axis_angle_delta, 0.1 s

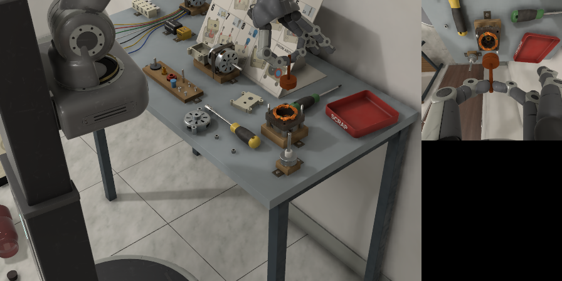R 547 -39 224, 10 -48 -87, 99 10 6, 1, tips 0 -15 157, 30 102 173, 0 10 159, -30 101 174. Camera -217 -1133 1046, 34 70 -62, 88 -47 -4

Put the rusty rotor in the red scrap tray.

position: 3.5 -0.9 1.0; rotation: 0.61 0.00 -0.79 9.5; gripper: 0.0; thumb: 0.0 1.1 -0.7; index: 0.0 -0.5 0.2; middle: 0.0 -1.9 -1.2; ring: 0.0 -0.1 0.0
